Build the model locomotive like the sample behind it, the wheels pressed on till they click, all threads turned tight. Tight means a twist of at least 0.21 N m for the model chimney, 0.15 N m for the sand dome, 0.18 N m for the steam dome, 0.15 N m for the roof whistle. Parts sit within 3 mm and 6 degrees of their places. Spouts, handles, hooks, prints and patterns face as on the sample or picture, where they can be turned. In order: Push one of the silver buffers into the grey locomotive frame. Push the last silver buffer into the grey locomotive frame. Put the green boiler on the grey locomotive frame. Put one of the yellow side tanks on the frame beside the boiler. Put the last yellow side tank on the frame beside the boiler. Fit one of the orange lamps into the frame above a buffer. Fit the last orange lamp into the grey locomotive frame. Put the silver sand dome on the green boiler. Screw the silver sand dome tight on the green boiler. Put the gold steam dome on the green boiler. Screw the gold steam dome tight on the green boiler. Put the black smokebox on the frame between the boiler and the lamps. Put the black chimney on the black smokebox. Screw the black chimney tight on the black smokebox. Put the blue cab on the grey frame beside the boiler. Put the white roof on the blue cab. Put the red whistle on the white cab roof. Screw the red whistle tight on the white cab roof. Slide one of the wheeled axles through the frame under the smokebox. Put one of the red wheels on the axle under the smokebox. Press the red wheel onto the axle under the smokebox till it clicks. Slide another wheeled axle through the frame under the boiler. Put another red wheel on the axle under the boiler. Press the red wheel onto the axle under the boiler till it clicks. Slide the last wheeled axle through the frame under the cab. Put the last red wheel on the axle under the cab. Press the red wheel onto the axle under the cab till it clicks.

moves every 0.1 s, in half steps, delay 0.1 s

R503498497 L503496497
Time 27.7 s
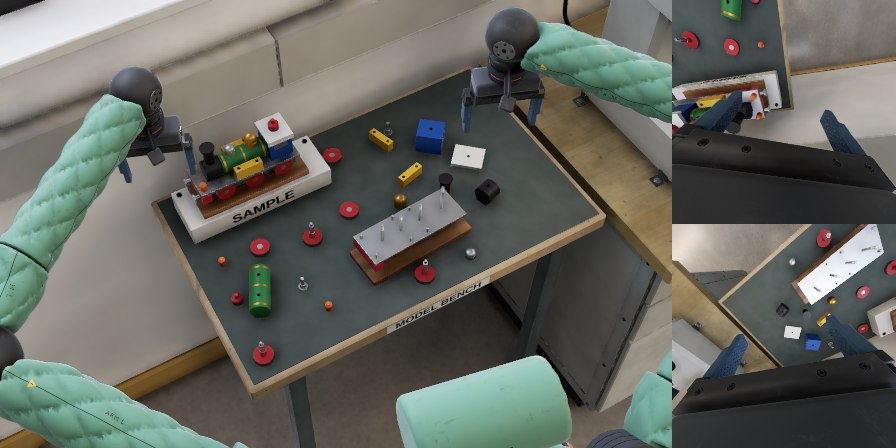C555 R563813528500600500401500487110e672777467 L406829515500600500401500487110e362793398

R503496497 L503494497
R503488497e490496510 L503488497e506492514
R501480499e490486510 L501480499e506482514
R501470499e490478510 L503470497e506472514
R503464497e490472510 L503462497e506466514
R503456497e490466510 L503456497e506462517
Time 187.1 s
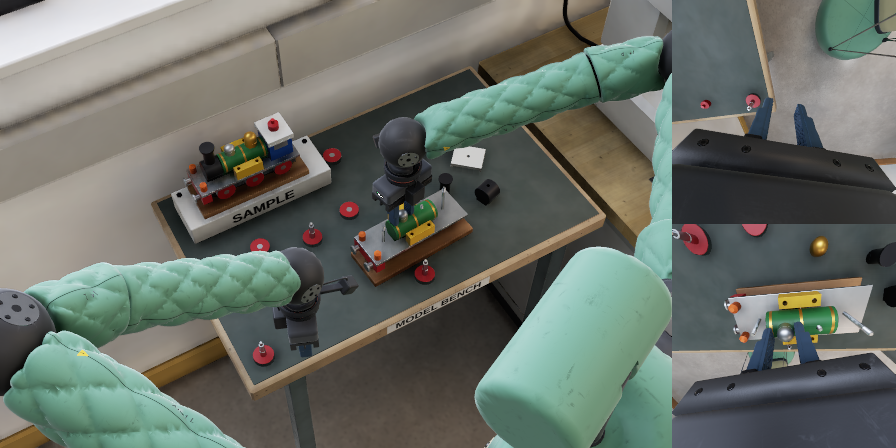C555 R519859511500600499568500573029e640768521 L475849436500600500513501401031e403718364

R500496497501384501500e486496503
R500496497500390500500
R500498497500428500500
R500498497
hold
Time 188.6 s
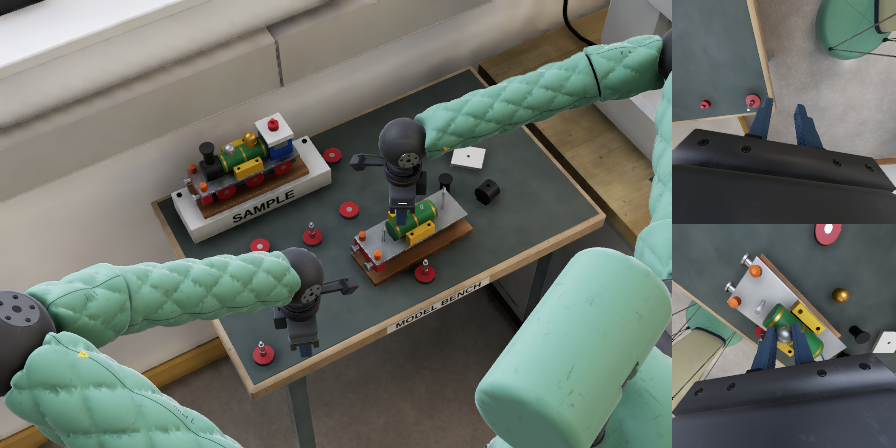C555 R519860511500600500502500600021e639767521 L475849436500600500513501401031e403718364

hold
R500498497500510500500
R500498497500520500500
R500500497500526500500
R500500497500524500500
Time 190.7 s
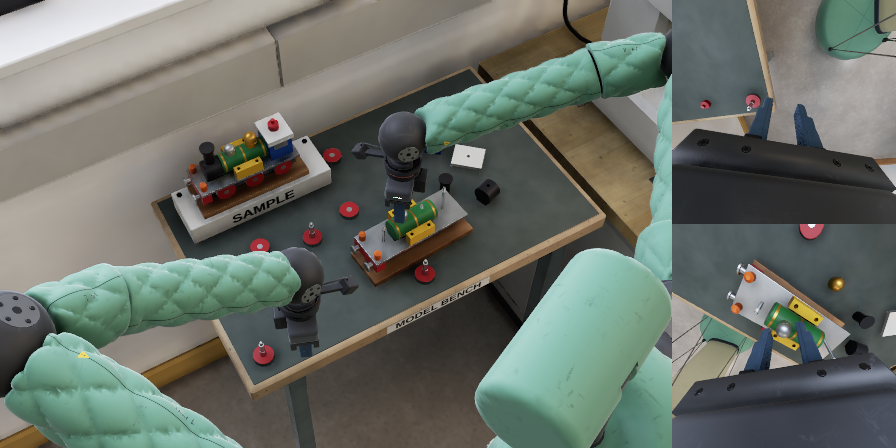C555 R519855512500600500521500598033e641765521 L475849436500600500513501401031e403718364

R503470547500534500500
R503482555500538500500e493496502
R503492555501538499500e485496505
R503500552501538499500e487500505
R501508548501540501500e487504505
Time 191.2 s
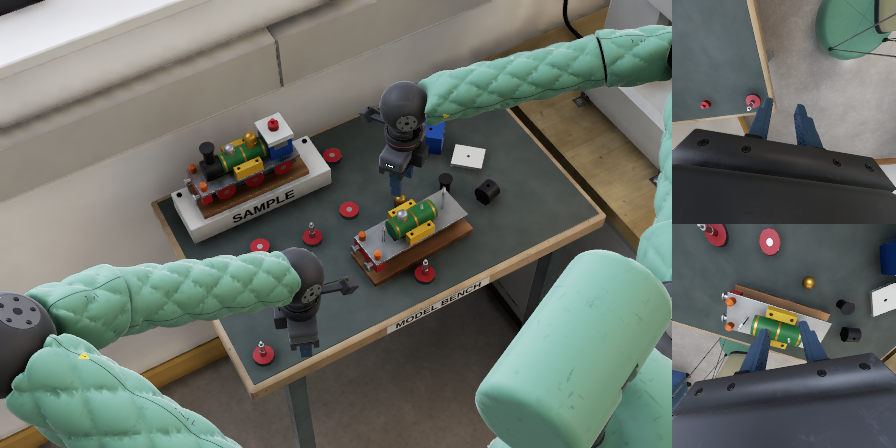C555 R520849524500600500548500588041e643763520 L475849436500600500513500401031e403718364

R502522538501540501500
R502530530500540500500
R502544521501538499500
R500552517501538499500
R499556513500538500500
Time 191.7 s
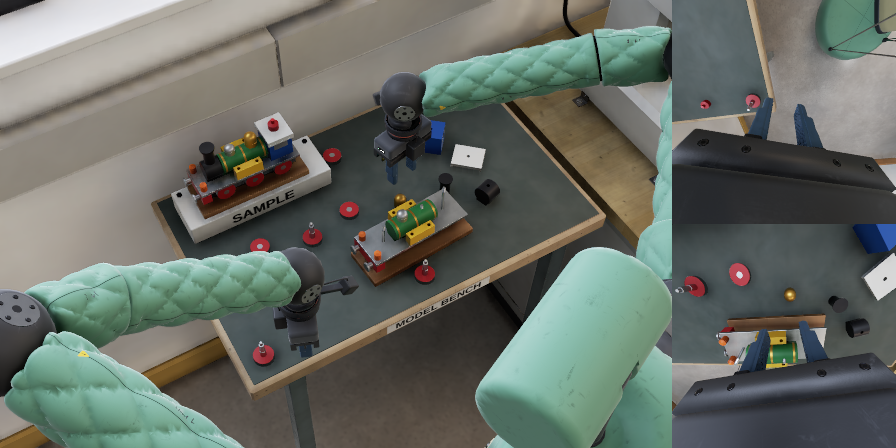C555 R520856535500600500576500565041e641766520 L475849436500600501513501401031e403718364

R500556511500540500500
R503554511501540501500e470520508
R503554511501538501500
R502544510501532501500
R500536506500524500500
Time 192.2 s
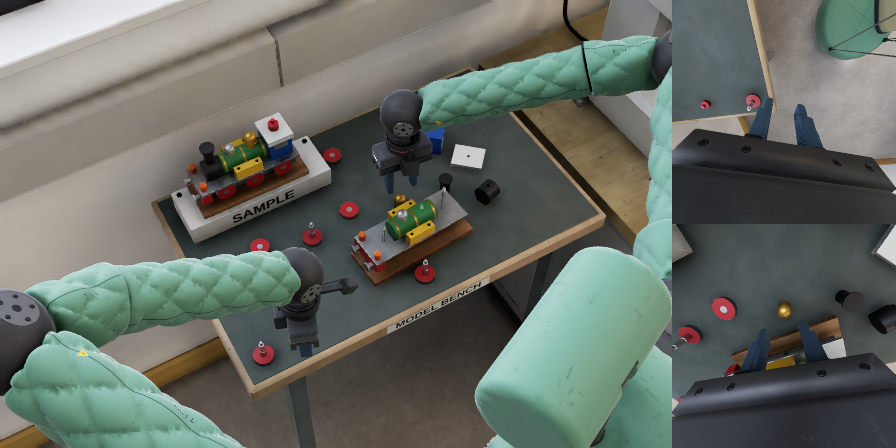C555 R520871539500600500594500535041e638771521 L475849436500600501513501401031e403718364

R499520504500516500500
R500512500501510499500
hold
hold
hold
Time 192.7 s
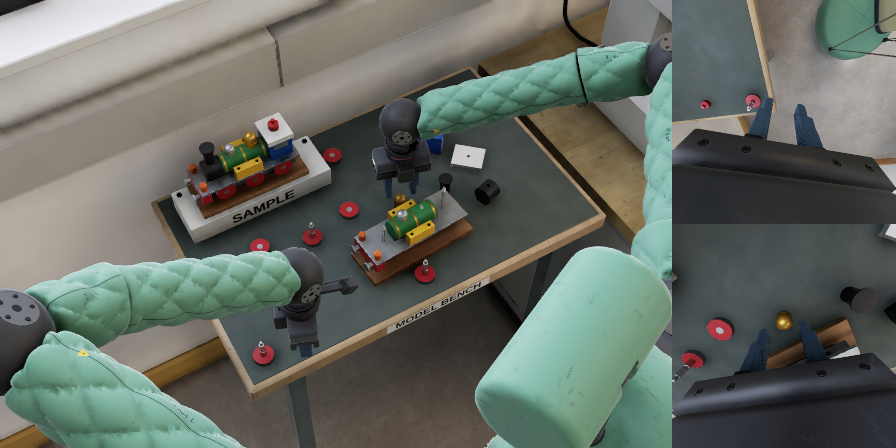C555 R520878540500600500598500522041e636773522 L475849436500600500513501401031e403718364

R501496499
hold
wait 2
R499502499e479498505 Le498504514
R500512500
R500524500
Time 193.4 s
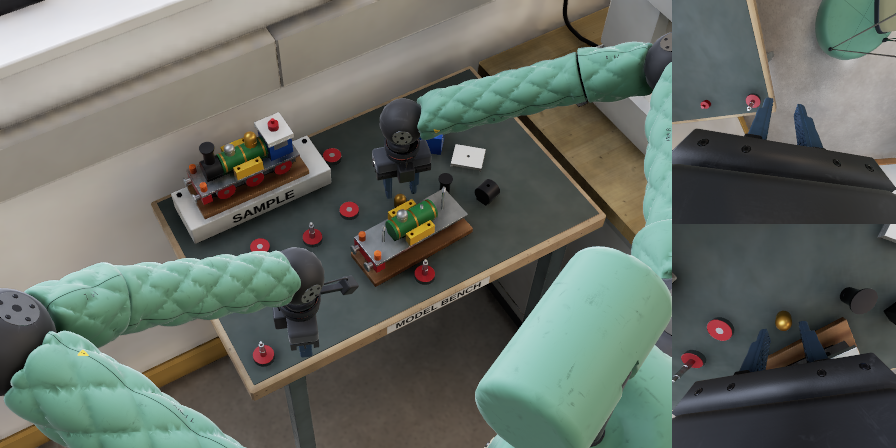C555 R520878540500600500598500522041e636773522 L475849436500600500513500401031e403717364

R501538499
R500528500
R500520497
R498514496
R498506496
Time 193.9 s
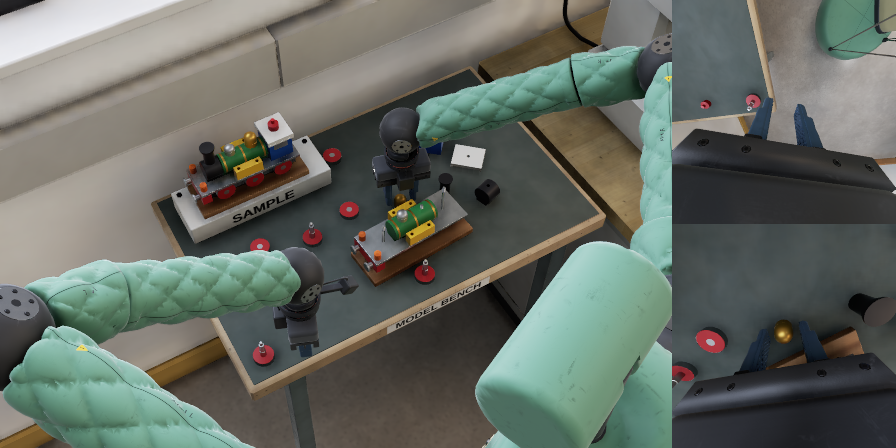C555 R520885541500600500598500522041e633776522 L475849436500600500513501401031e403717365

R500500497
hold
R501496499499500501478
hold
hold
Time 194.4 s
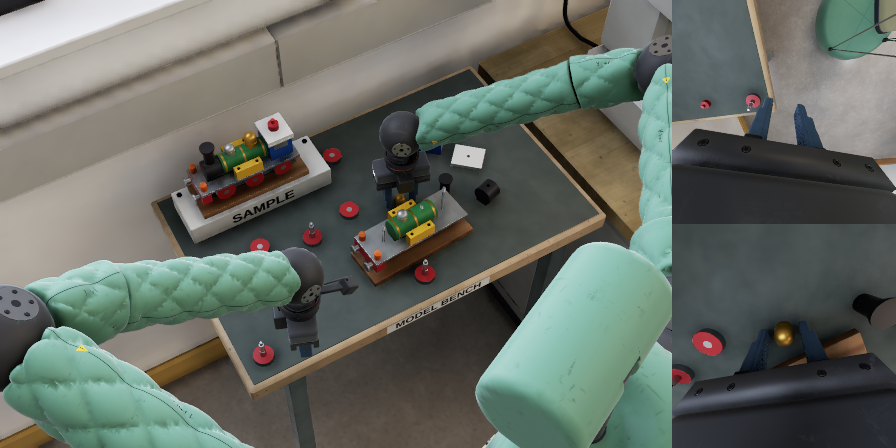C555 R520887541500600500598500522041e633776522 L475849436500600501513501401031e403717365

hold
hold
hold
R500496497501502499492
hold
R500496497500500500500
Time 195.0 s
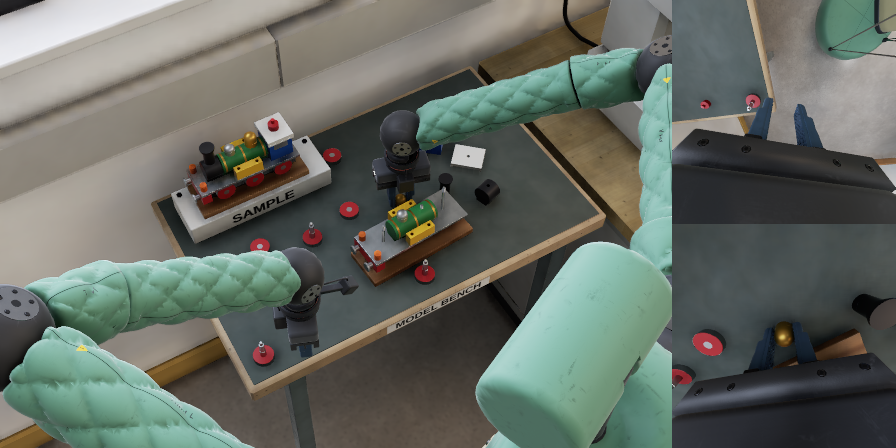C555 R520887541500600500598500521026e633776522 L475849436500600500513501401031e403717365

hold
hold
R500482497
R500466497501496501500
R501444493501486501500e499480501
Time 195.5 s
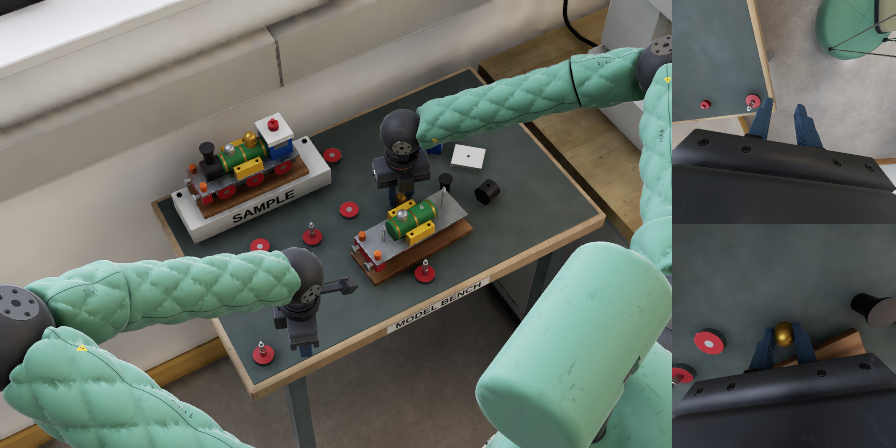C555 R520885541500600500598500522026e634776522 L475849436500600500513501401031e403717365

R504430487500476500500
R505420486500466500500
R507424484500460500500
R504424484501460499500
R504426484500460497500
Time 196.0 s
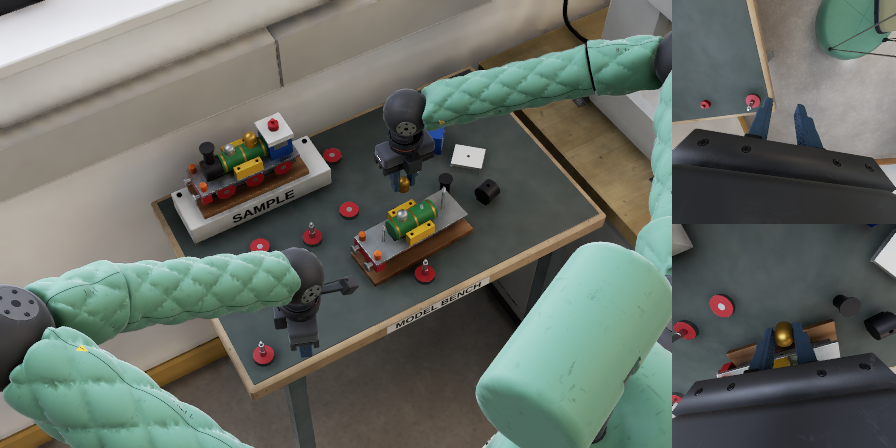C555 R521868538499600500588501547026e639769521 L475849436500600501513501401031e403717365

R502426486499460499500e501476499
R505430483500460500500e504478498
R508436474500458500500e508480497
R513452463500458500500e506488497
R517468453500460500500
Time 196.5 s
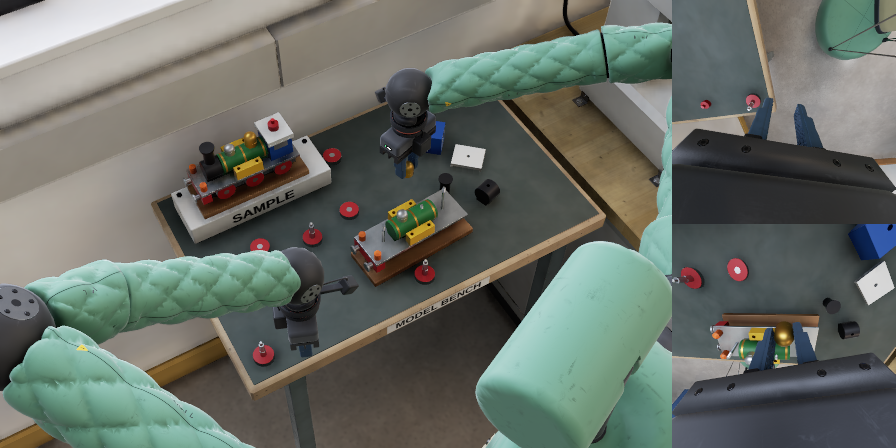C555 R523851534500600500566500575026e644763520 L475849436500600500513501401031e403717365

R521484443500460500500
R522504436500460500500
R522516439500462500500
R516520454499472499500
R511522469499480499500
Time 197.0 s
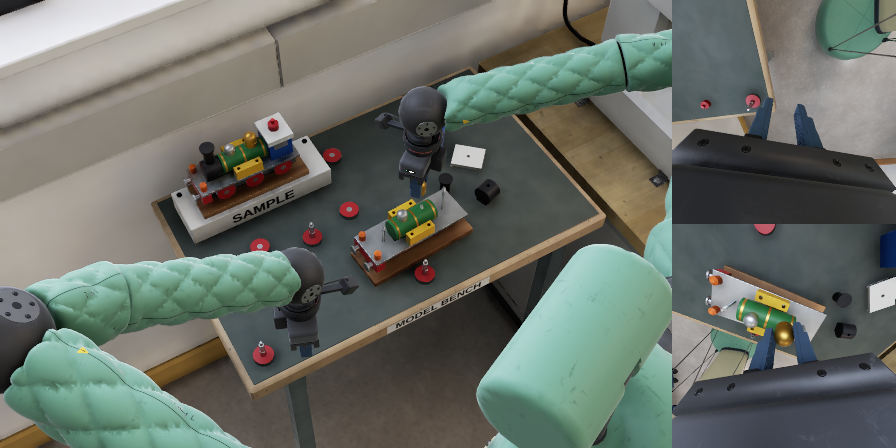C555 R528851520500600500536500593026e651763517 L475849436500600501513501401031e403717365

R504516484500490500500
R501510493
hold
hold
hold
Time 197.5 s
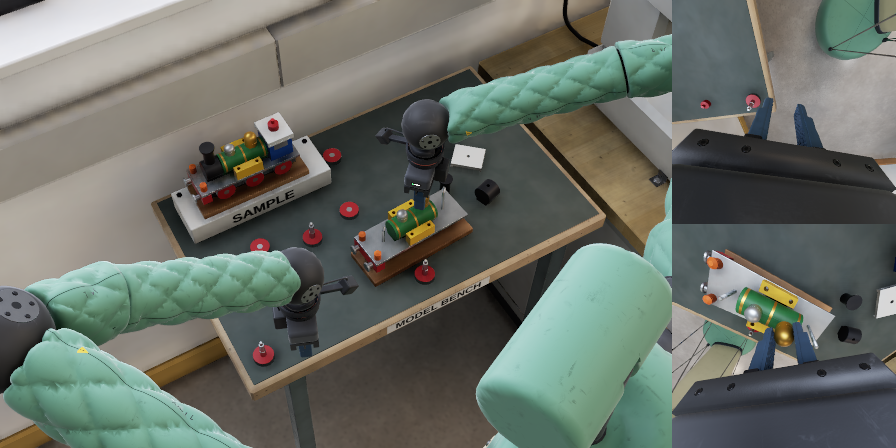C555 R529855518500600500530500595026e651765517 L475849436500600500513501401031e403717365

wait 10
R500498497
R500500497
R498502496
R498502496
R500502497
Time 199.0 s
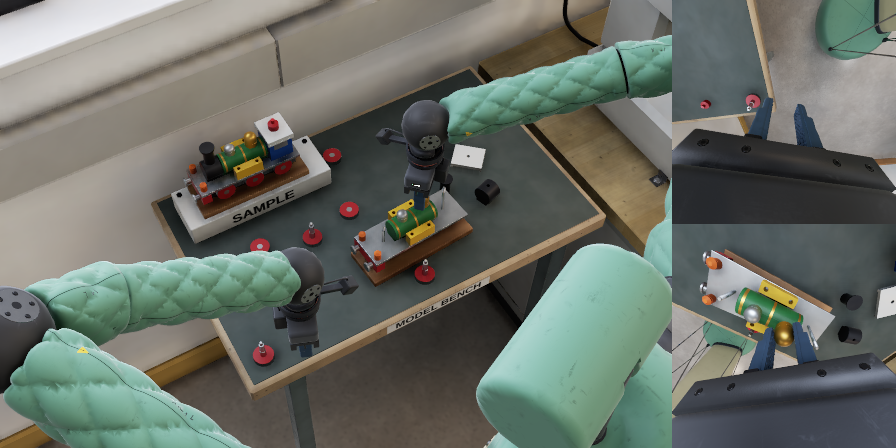C555 R529856518500600500530500595026e651765517 L475849436500600500513501401031e403717365

R500504497
R500506497
R500506497
R500506497e480500506
R500496497e487502505
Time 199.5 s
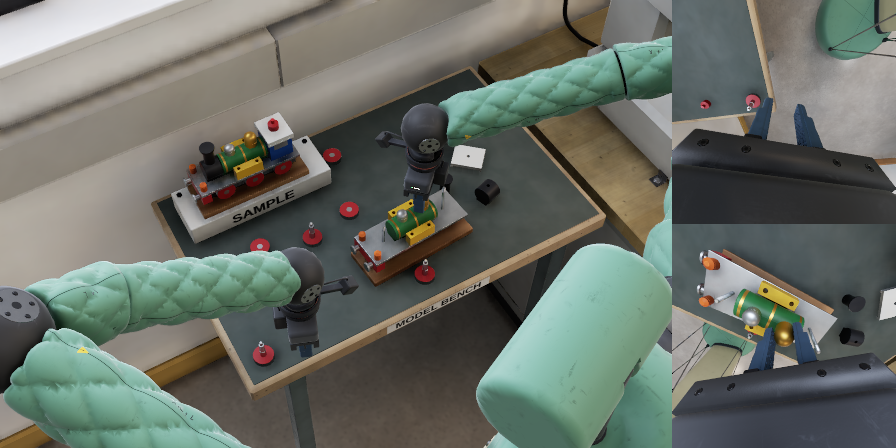C555 R529858518500600500530500595026e650766517 L475849436500600501513501401031e403717365

hold
hold
hold
hold
hold
R500496497500542500490
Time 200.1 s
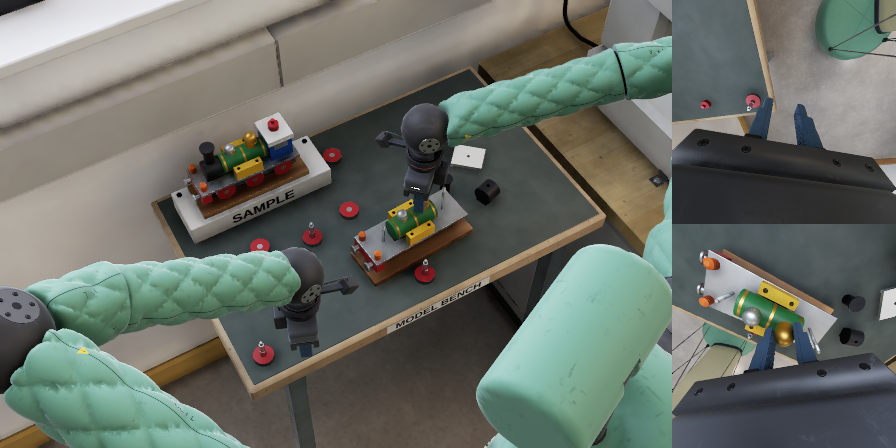C555 R529858518500600500530500595026e650766517 L475849436500600500513501401031e403717365

R500496497500584500500
R500496497500604500500e487508505
R498496496500602500500
R498496496500602500500e486504506
R498496496500604500500
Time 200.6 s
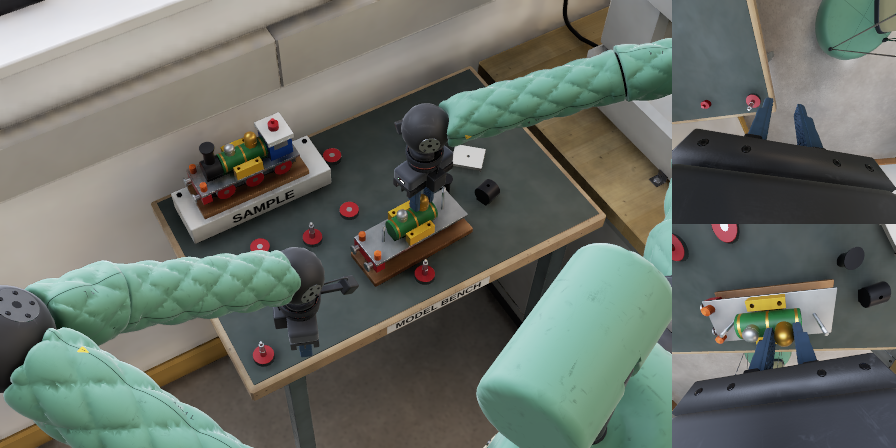C555 R529858518500600500582500557025e651767517 L475849436500600501513501401031e403717365

R498496496499604499500
R498496496500606500500e487508505
R497498494500606500500
R497498494500606500500e486500506
R496498496500604500500
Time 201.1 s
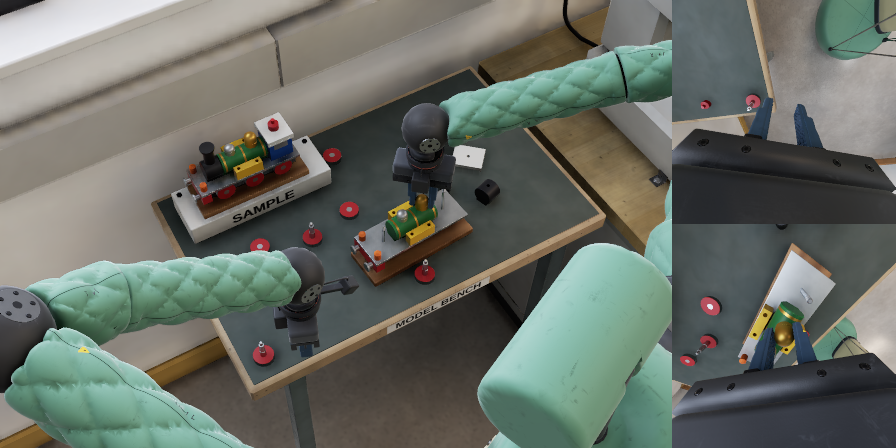C555 R529858518500600500595500468025e651768517 L475849436500600500513501401031e403717365

R496498496500594500510
R496498496500546500508
R494496494500490500500
R497496497500438500500
R500496497500408500500e489494506
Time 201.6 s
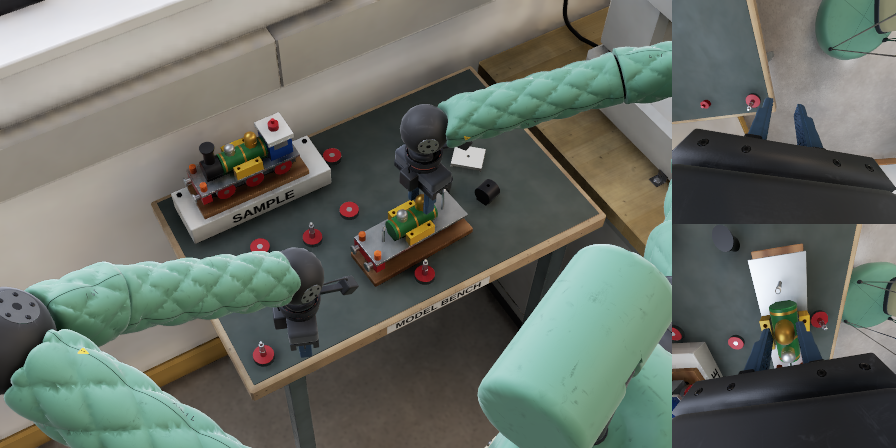C555 R529858517500600500565500424033e650769518 L474849436500600501513501401031e403717364

R503496497500392500500
R501496496500390500500
R501496496500388500500e486498506
R500496497500388500500
R499496499500390500500
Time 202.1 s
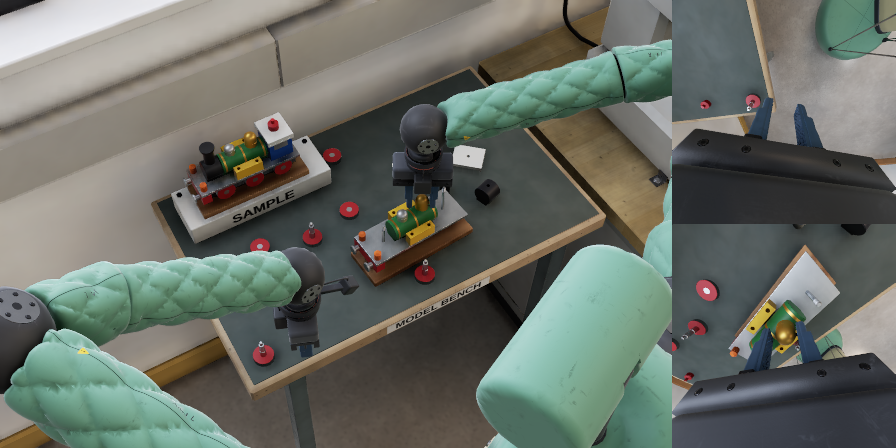C555 R529858517500600500600500506033e650768518 L475849436500600500513501401031e403717365

R500498497500388500500e486498506
R500496497500390500500
R500496497500388500500
R501498496500388500500e487498505 Le500510506
R500496497500390500500
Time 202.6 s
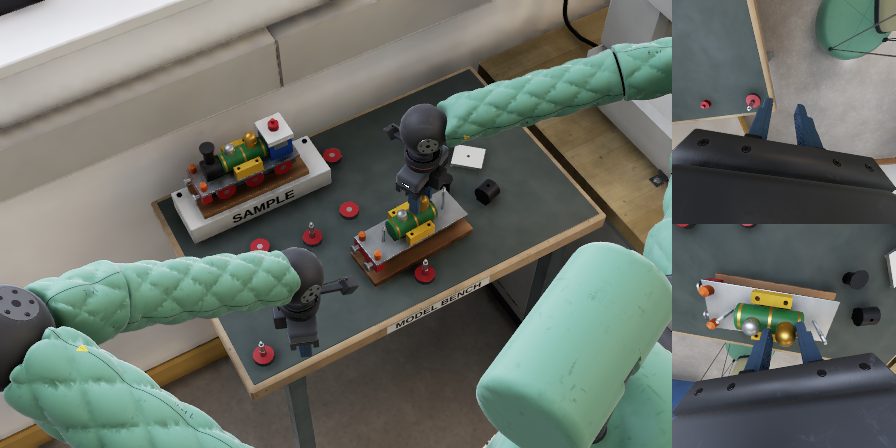C555 R529858518501600500550500587033e650767518 L475849436500600500513501401031e403717365

R500496497500390500500
R500496497500390500500e486498506 Le500510506
R500496497500390500500
R498496496499388499500
R501498496499388499500e487498505
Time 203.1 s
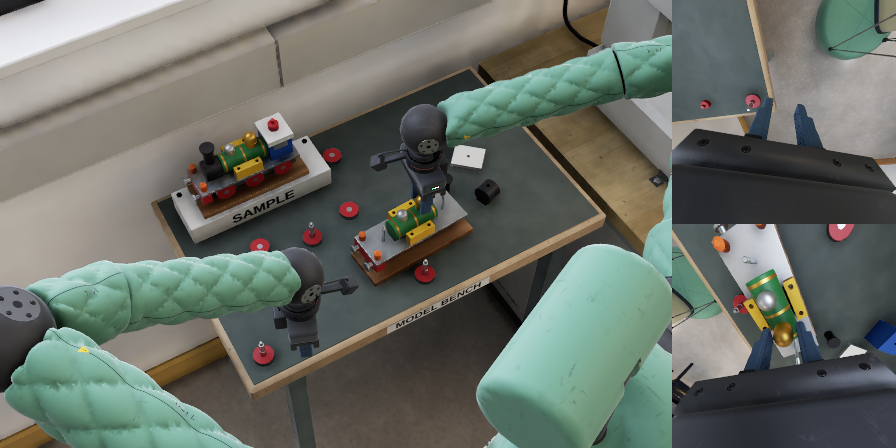C555 R529858518500600501455500589033e650765518 L475849436500600500513500401031e403717365

R500498497499390501500
R500496497500390500500e490496504
R500494497500388500500
R500496497500388500500e480494506
R500498497500390500500
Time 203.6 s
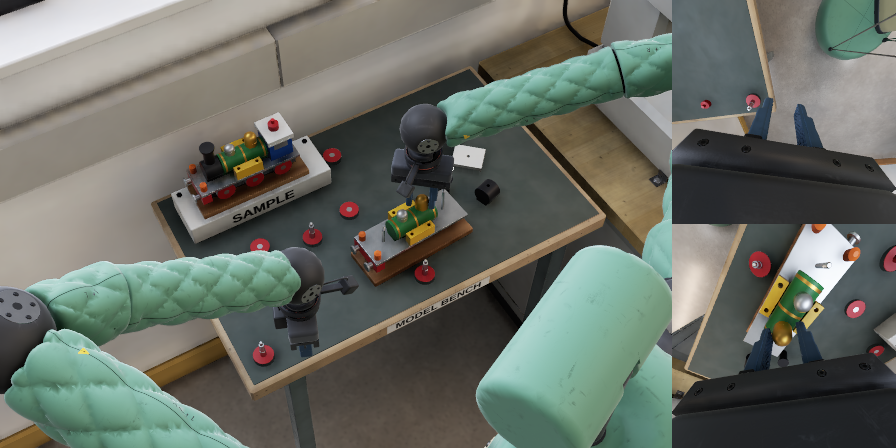C555 R529858518500600500401500510033e649764518 L475848436500600501513501401031e403717365

R500496497500390500500
R501498496500392500500e485500505
R500496497500390500500
R500496497500396500500
R500498497500430500500
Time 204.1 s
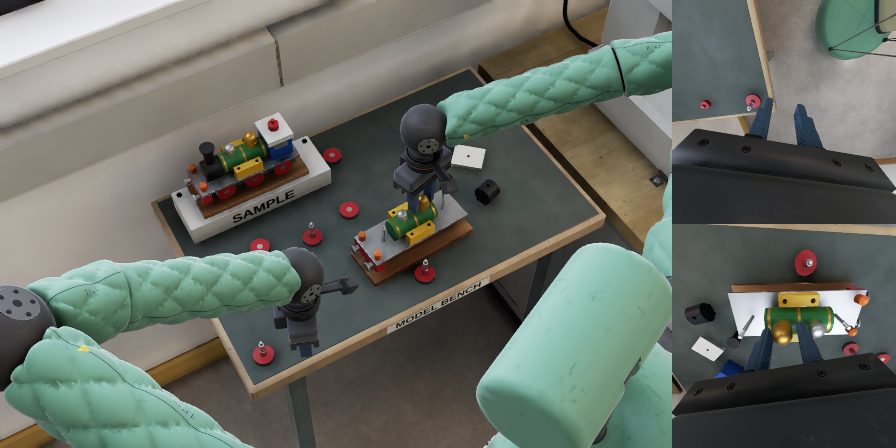C555 R529858518500600500436500423033e649763518 L475849436500600501513501401031e403717365

hold
R500496497
hold
R500496497500504500482
R500496497500516500500e487496505
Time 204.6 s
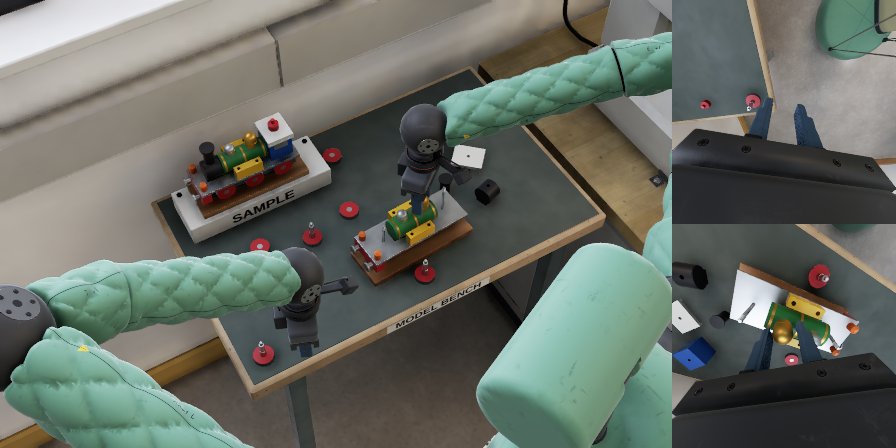C555 R529858518500600500462500407033e649764518 L475849436500600500513501401031e403717365

R500496497500534500500
R500496497501566499500
R500496494500594500500e485504505
R500496494500608500500
R498496493500610500500
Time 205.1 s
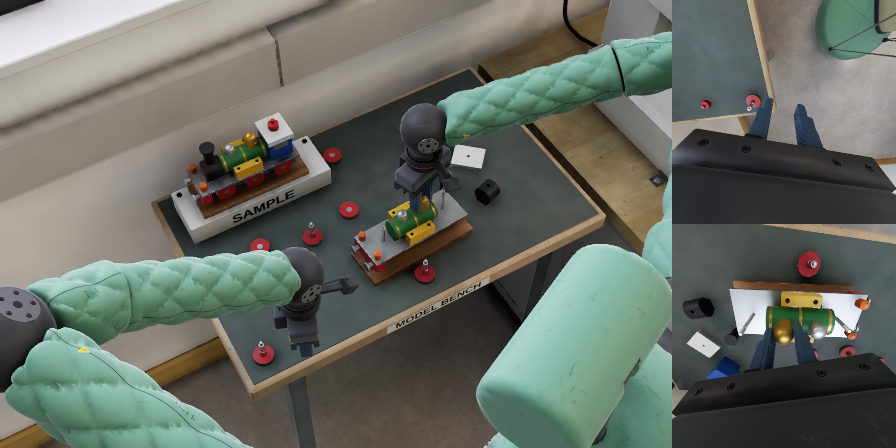C555 R529858518500600500426500432026e649763518 L475849436500600500513501401031e403717365

R498496493500612500500e487506505
R498496493500614500500
R496496493500610500500
R496496493500612500500e485508505
R496496493500610500500e487506505
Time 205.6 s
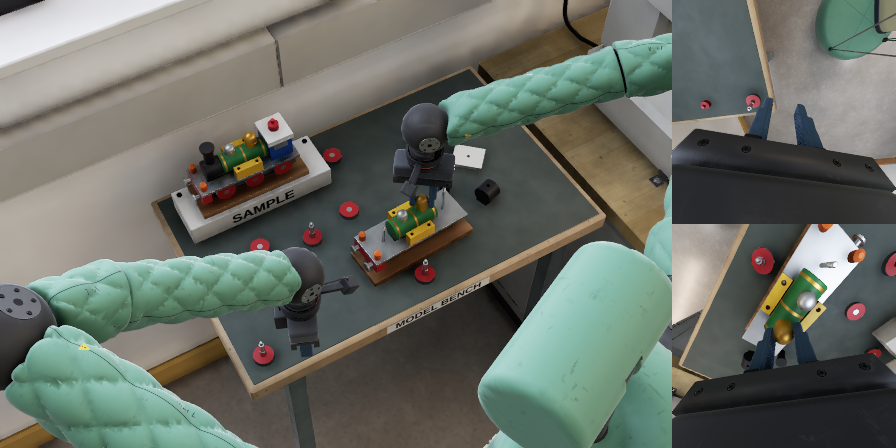C555 R529858518500600500403500525026e650765518 L475849436500600500513501401031e403717365

R494496494500612500500e487508505
R494496494500612500500e490508504
R493496493500614500500e486506506
R491496495501614501500e490506504
R493496496501612501500e487506505
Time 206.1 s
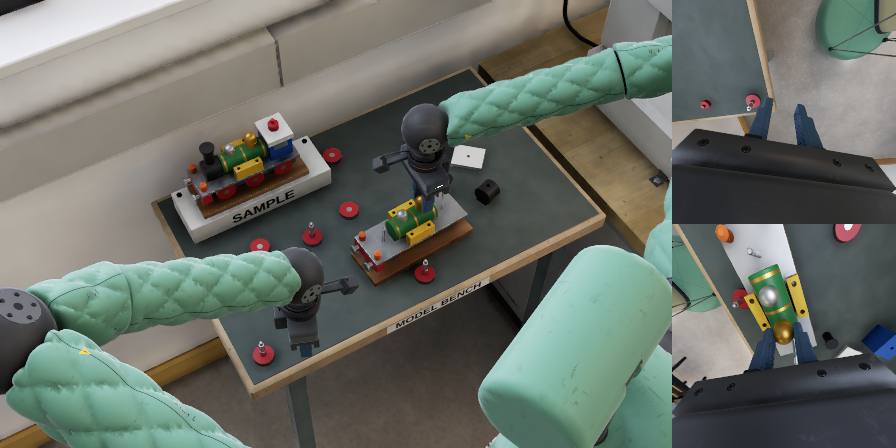C555 R530858518501600500467501595026e650765518 L475848436500600501513501401031e403717365

R491496497501612501500e490508504
R491496497501612501500e490508504
R491496497503612503500e489508503
R493496499503610503500e492508503
R493496499504612501500
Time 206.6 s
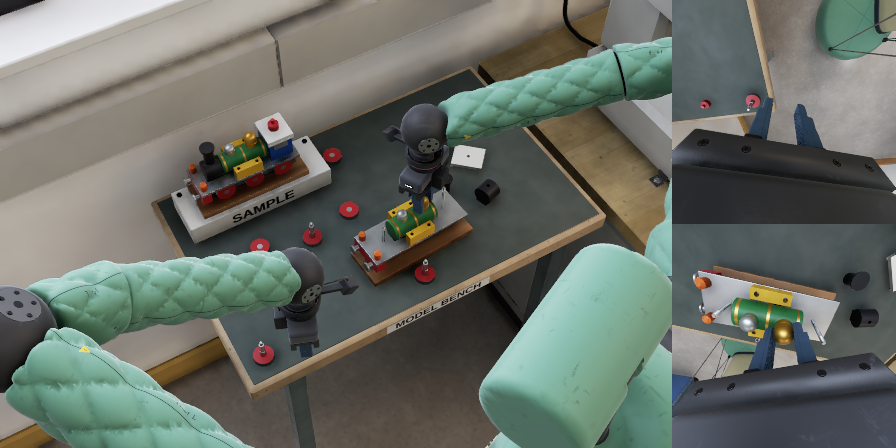C555 R530858517501600499561500579026e650766518 L475849436500600501513501401031e403717365

R494496500503612500500
R494496500503614500500e487508505
R494496500503610500500
R494496500503612500500e486500506
R496496502503612500500
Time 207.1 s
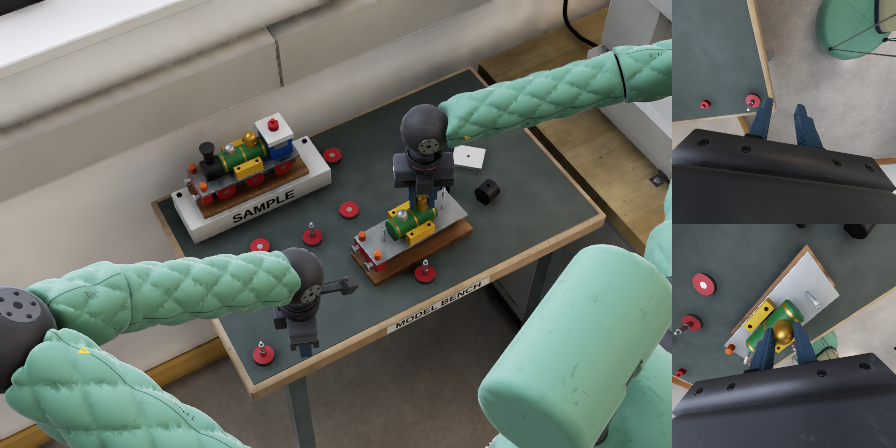C555 R529858517501600499600499492026e650768518 L475849436500600501513501401031e403717365

R496496502503612500500
R497496500503604500510
R497496500503552500508
R499496499500494500500e486494506
R500496497500438500500
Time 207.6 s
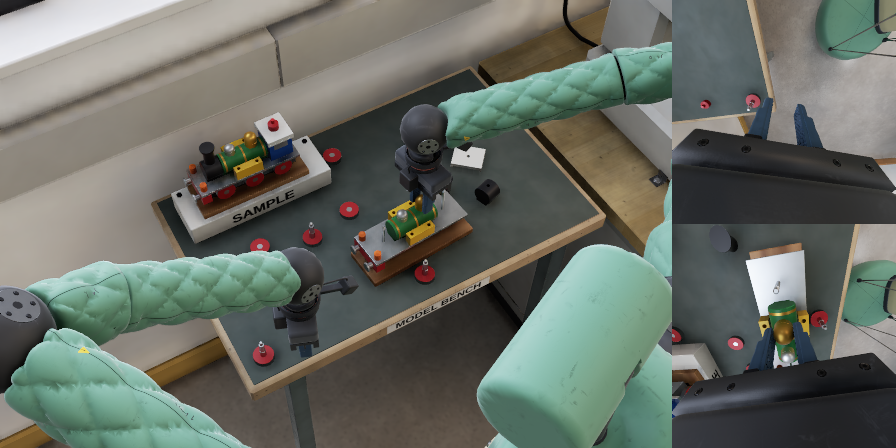C555 R529858517500600500561500420035e651769517 L475849436500600500513501401031e403717365

R500494497500406500500
R501496496500392500500
R501498496500390500500e486498506
R500498497501388501500
R500496497500390500500
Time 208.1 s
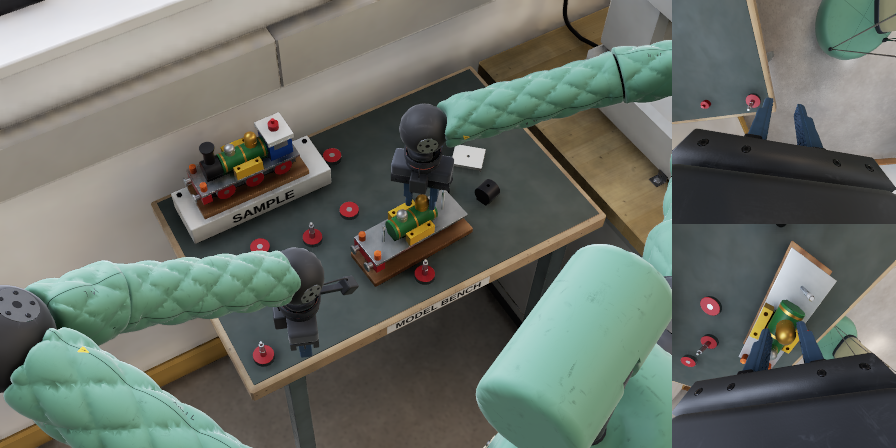C555 R529858517501600499599499485034e650768518 L475849436500600501513501401031e403717365

R500496497500390500500e489498506
R500496497500388500500
R500496497500390500500e489496506
R500496497500388500500
R500496497499388501500e486494506 Le500508506
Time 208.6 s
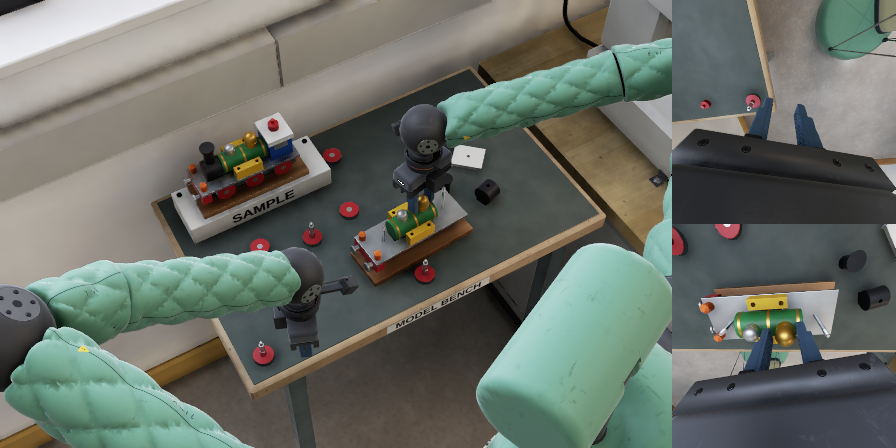C555 R529858518501600500567500574034e650767518 L475849436500600500513501401031e403717365

R500498497499390501500
R500496497500388500500
R500496497500388500500e487500505
R498496496500388500500
R500496497500392500500e487496505
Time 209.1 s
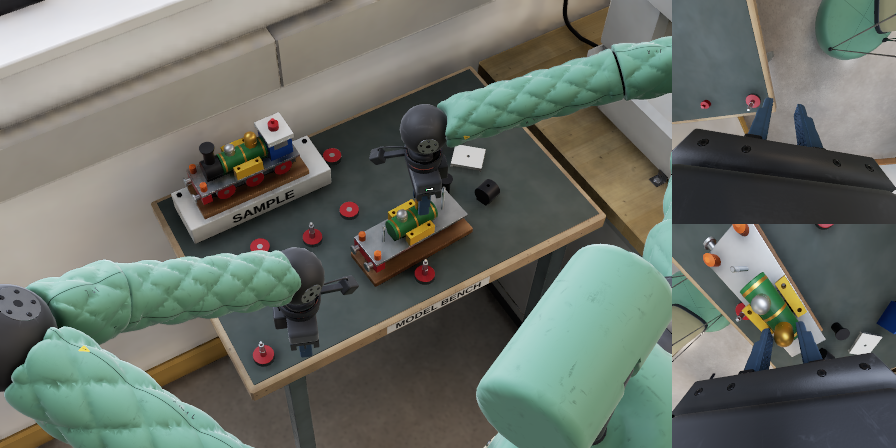C555 R529858518500600500473500596034e650766518 L475849436500600500513501401031e403717365

R501498496500388500500
R500496497500390500500e487498505
R500496497500388500500
R500496497500390500500e483492506
R500498497500390500500 Le496512507
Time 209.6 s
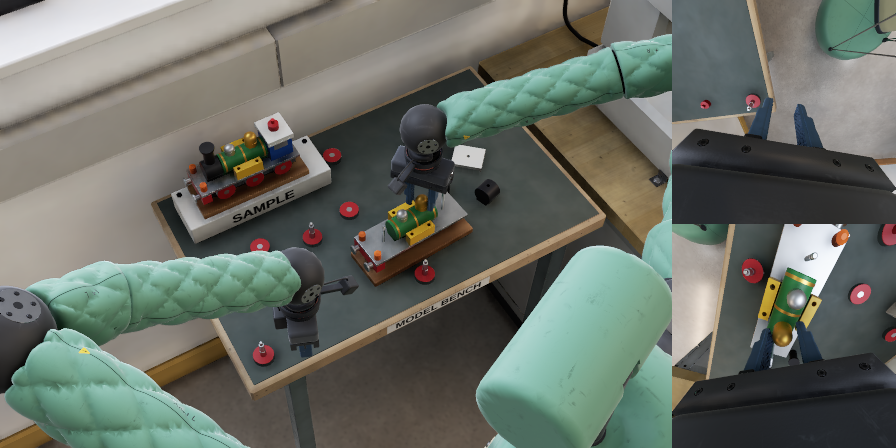C555 R529858518500600500405500530034e649765518 L475849436500600501513501401031e403717365

R500496497500390500500e487496505
R501500496499388499500
R499492499500392500500e487496505
R500496497500390500500e483496506
R501496496500396500500
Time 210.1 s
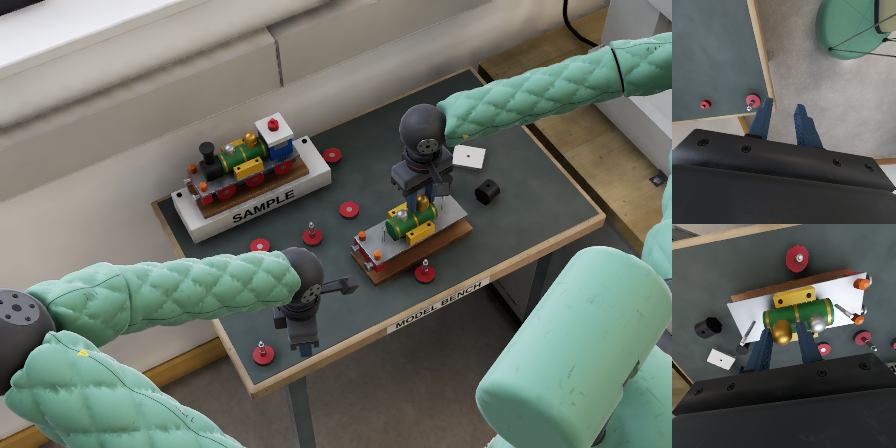C555 R529858518500600500423500437034e649764518 L475849436500600501513501401031e403717364

R500498497500434500500
R500500497500474500500
hold
hold
R501496496500516500482
